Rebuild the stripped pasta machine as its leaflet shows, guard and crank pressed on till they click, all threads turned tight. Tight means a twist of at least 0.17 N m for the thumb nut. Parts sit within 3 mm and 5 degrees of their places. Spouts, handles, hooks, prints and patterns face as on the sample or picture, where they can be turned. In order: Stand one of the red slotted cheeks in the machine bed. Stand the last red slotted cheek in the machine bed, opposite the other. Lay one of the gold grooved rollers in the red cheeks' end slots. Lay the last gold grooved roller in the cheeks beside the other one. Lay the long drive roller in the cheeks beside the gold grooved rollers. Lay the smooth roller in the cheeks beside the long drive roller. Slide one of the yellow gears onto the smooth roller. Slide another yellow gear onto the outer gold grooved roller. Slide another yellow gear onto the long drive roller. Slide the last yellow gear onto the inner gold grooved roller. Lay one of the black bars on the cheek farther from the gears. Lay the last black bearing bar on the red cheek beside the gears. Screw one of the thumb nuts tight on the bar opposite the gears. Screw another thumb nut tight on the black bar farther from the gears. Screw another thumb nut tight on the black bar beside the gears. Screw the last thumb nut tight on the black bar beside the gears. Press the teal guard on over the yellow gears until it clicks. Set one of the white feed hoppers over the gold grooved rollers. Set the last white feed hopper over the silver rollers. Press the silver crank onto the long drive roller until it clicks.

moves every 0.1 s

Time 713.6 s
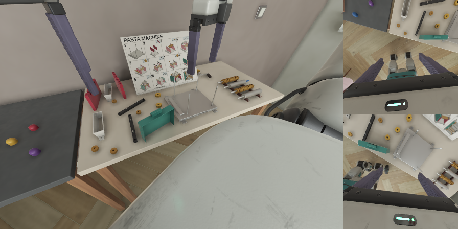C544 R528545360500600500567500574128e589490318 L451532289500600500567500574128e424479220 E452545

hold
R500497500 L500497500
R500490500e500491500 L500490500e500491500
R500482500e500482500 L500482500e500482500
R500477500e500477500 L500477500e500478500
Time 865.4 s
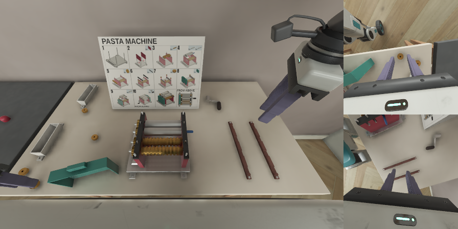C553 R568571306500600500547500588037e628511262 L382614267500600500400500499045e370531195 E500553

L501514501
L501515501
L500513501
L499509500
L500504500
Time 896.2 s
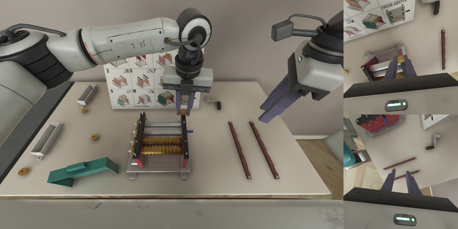C553 R568571306500600500547500588037e628510262 L511590322500600499599500488024e438530306 E500553

L500500501501527500500
L500499501500532500500
L500499501500530500500
L500499501501519500500
hold
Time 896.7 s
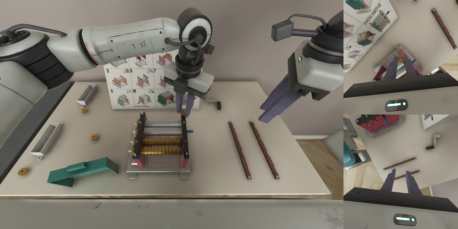C553 R568571306500600500547500588037e628510262 L511590322500600500583500444024e438530306 E500553

L500500500500502500500
hold
L500500500500501500511
hold
hold
hold
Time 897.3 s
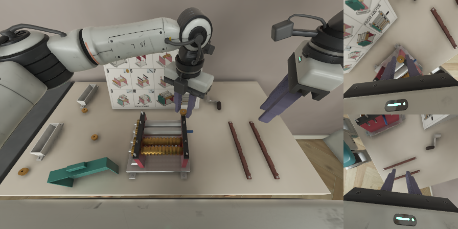C553 R568571306501600500547500588037e628510262 L511590322500600500582500443035e438530306 E500553

hold
hold
L499492500
L498483500500500500510
L490474502500498500500
L479470505500495500500
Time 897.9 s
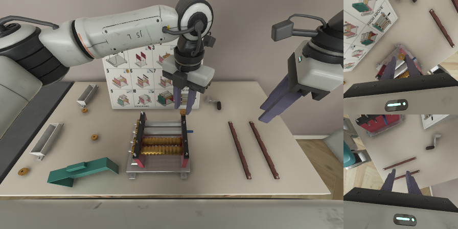C553 R568571306500600500547500588037e627510262 L509583323500600500583500444035e437526306 E500553

L464480508500490500500
L453495511500486500500
L449506511499483500500
L450511511499481500500
L451512511500481501500
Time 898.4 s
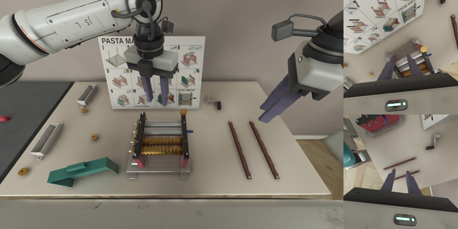C553 R568571306500600500547500588037e628510262 L485580328501600500595499468045e416526302 E500553

L450512511500481501500
L450512511500481501500
L450512511500481500500
L450512511500481500500
L450512511500481501500
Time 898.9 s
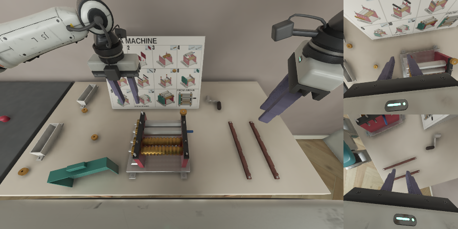C553 R568571306500600500547500588037e628510262 L461586334501600500600499501045e396531292 E500553

L450512511500481501500
L450512511500481500500
L450512511500481500500
L450512511500481501500
L450512511500481501500
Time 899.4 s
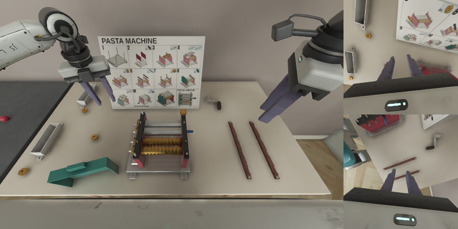C553 R568571306500600500547500588037e628510262 L430594340500600500592500540045e384534282 E500553

L450512512500481500500
L451512511500481500500
L451513511500481501500
L452515511500481501500e495501494
L454519510500483501500e496501494
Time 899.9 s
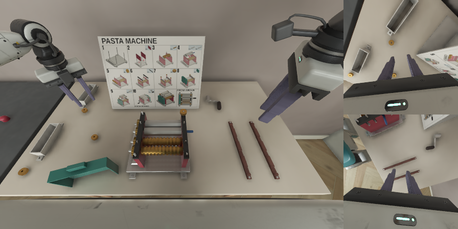C553 R568571306500600500547500588037e628510262 L403601346501600499571500570045e379536276 E500553

L463524509501487501500
L473526506501492501500
L485522503501496500500
L494515502
L499508501
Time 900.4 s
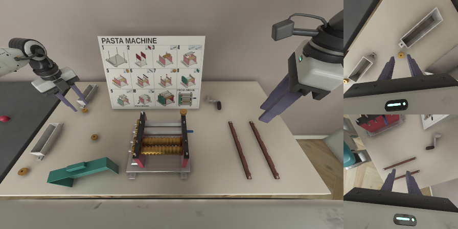C553 R568570306500600500547500588037e628510262 L391612349501600500561500580045e378539275 E500553

hold
hold
hold
hold
L500504500
L500510501499500501500
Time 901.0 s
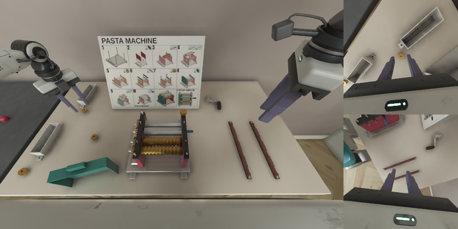C553 R568570306500600500547500588037e628510262 L391613349500600500561499580045e378539275 E500553

L500514501
L500515501500500500500
L500512500
L500509500
hold
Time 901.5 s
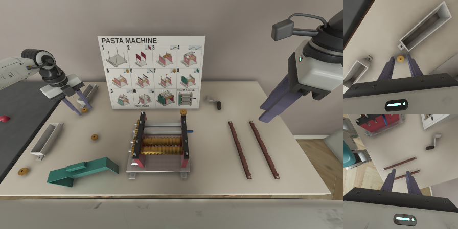C553 R568570306501600500547500588037e628510262 L391620350500600500561500580045e380542276 E500553

L500501500
L500500500500500500460
L500500500500500500460
L500500500500500500460
hold
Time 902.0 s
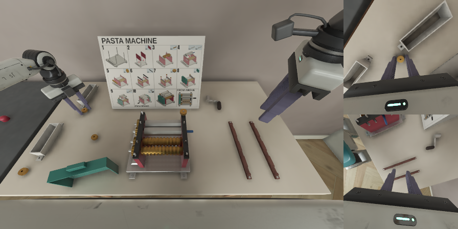C553 R568570306500600500547500588037e628510262 L391621350500600500561500580024e380542276 E500553

L500500500500500500468
hold
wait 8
L500492500
L501481499500499500500
L507468496500496500500
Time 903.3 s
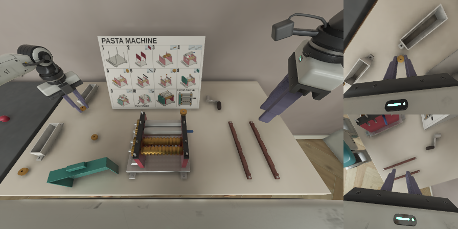C553 R568570306501600500547500588037e628510262 L391615349500600500559500580024e379541276 E500553

L516460491500492500500
L527461486500484500500
L534467481499476500500
L538474479499471499500
L539478478500468499500
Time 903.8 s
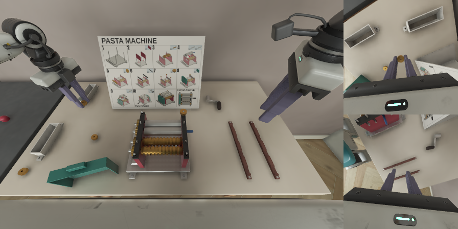C553 R568570306500600500547500588037e628510262 L406598341500600500529500596024e376535272 E500553

L540480478500468500500
L541481478499468499500
L541483478499468499500
Re500500500 L541484478499468499500e506491508
L542484477500468499500
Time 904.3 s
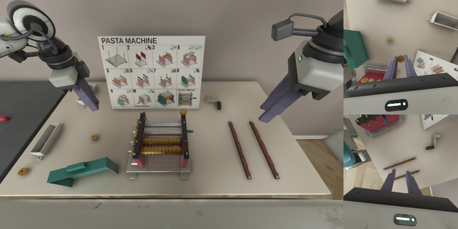C553 R568570306501600500547500588037e628510262 L430587328500600500464500593024e378532274 E500553

L542485477500468500500
L541486477500468500500
L542487477499468499500
L542488477499468499500
L542489478500468499500
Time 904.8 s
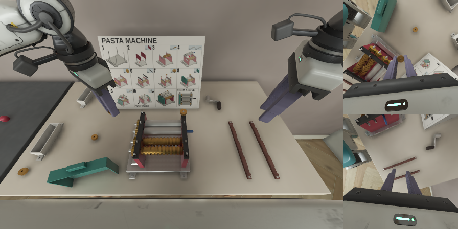C553 R568570306501600500547500588037e628510262 L453580315500600500418500557024e385528283 E500553

L542490477500468499500
L543491477500468499500e526486520
L543492477500468500500e531484521
L543493477499468500500e533485520
L543494476499468499500
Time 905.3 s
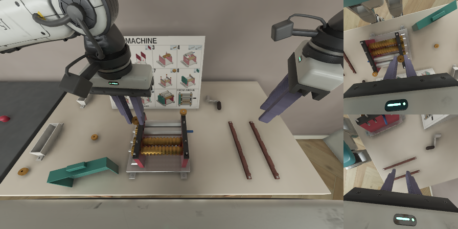C553 R568570306501600500547500588037e627510262 L476575303499600500400499501024e401520294 E500553

L543495476500468499500
L543496476500468499500
L543498477500468499500
L544501476500468499500
L544504476500470499500
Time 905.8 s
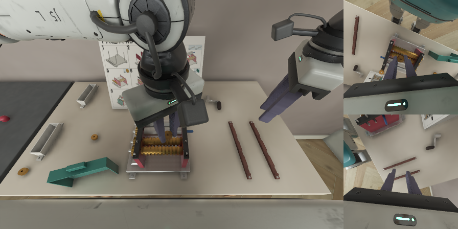C553 R568570306501600500547500588037e628510262 L500575289500600501417500444024e424512302 E500553

L539512479499477499500
L531518483499485499500
L518519490500492499500
L507515496
L501508499
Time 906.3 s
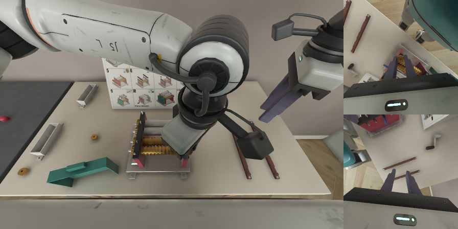C553 R568570306501600500547500588037e627510262 L511583283500600500430500429024e439512304 E500553

hold
hold
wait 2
L500503501
L499507501499500501500
L499509501
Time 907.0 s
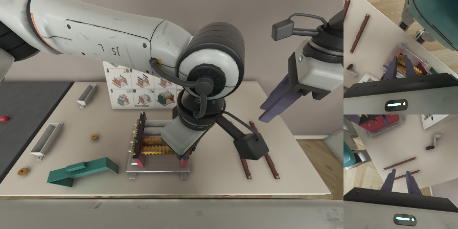C553 R568570306500600500547500588037e628510262 L511585283500600500429500429024e439513304 E500553

L500509501
L500509500
L500508500
L500504500
L500501500
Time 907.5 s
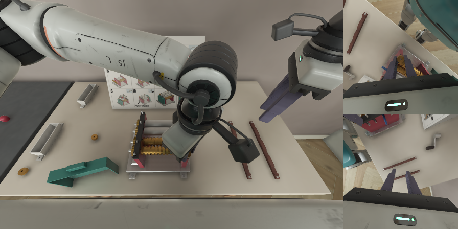C553 R568570306500600500547500588037e628510262 L511589283500600500429499429024e439515304 E500553

hold
hold
L500501500500524500500
L500501501501548500500
L500501501500557500500
L500501500500558500500
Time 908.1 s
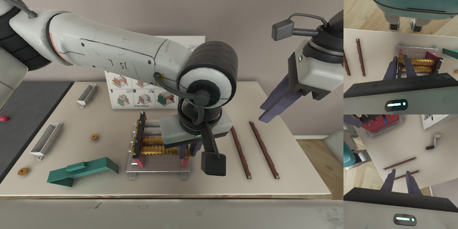C553 R568570306500600500547500588037e628510262 L511589283500600500401500488024e440518305 E500553

L500501500501558500500
L501501500500558500500
L501501500500558500500
L500501500500558499500
L500501500500559500500
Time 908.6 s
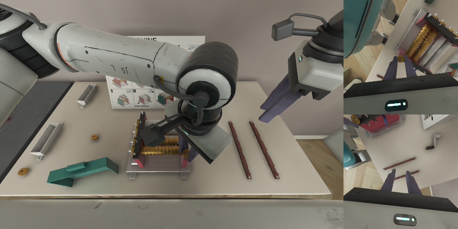C553 R568570306500600500547500588037e628510262 L512589283500600500435500576024e440522306 E500553

L500501500500559500500
L500501500500558500500
L500501500500558500500
L500501500500558500500
L500501500500558500500
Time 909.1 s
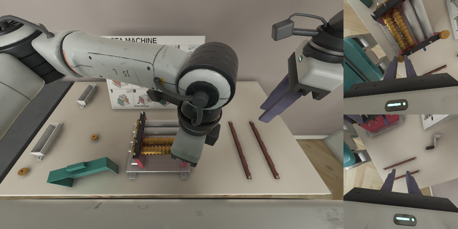C553 R568570306500600500547500588037e628510262 L512589283500600500537500593024e440526306 E500553

L500501500500558500500
L500501500500558500500
L500501500500559500500
L500501500500559500500
L500501500500558500500
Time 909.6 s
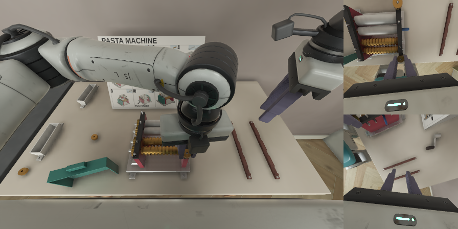C553 R568570306501600500547500588037e628510262 L511589283500600500600500499024e440529306 E500553

L500501500500558500500
L500501500500558500500
L500501500500558500500
L500501500500558500500
L500501500500559500500
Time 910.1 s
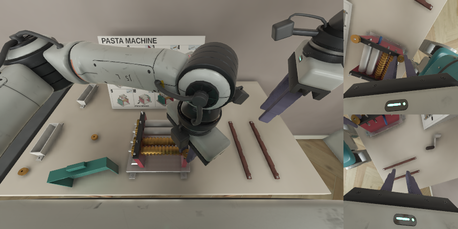C553 R568570306501600500547500588037e628510262 L511589283500600500556500417024e441531306 E500553

L500501500500559500500
L500501501500554500511
L500501500500534500500
hold
hold
